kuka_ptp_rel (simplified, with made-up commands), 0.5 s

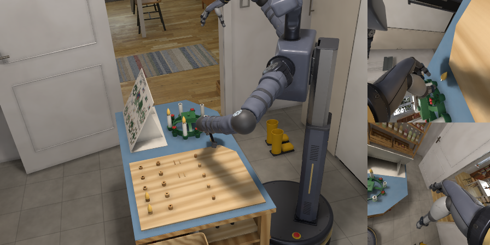R joints 125 45 -81 107 -89 97 -118, 481 -167 481, 0 0 -100, 100 0 0, 96, tips 15 -12 123, 21 106 124, 4 106 125, -13 107 122, -28 104 102. L joints 59 80 -92 114 135 -43 -150, 378 226 62, 50 -46 -73, 67 74 0, 16, tips 15 -25 125, 15 -68 125, 6 -43 74, -10 -40 66, -22 -39 60. Torso joints 744. Base. Camera -154 1746 1161, 35 -77 -54, -93 -36 -8

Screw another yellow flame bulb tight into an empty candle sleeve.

L: PTP_REL {A1 -6.10, A2 -2.50, A3 -0.56, A4 -3.49, A5 2.37, A6 5.40, A7 -6.03}
L: GRIP(15.7)
